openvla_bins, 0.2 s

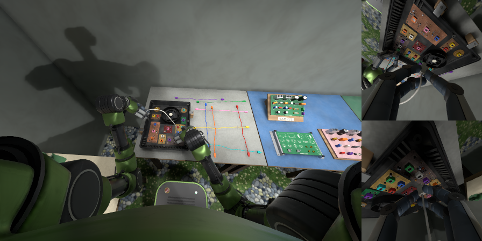R -25 97 769, -56 24 80, -56 60 -57, 0, tips 0 -11 147, 12 9 143, -12 -3 138. L -187 -40 709, 54 33 78, -44 -68 59, 0, tips 0 11 147, 12 -9 144, -12 3 138. Base. Camera 792, 0 -52 -85

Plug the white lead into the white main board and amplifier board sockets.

126 131 133 128 128 128 0 128 128 128 128 128 128 128 128 128 120 132 130 128 128 128 0 128 128 128 128 128 128 128 128 128 128 128 128
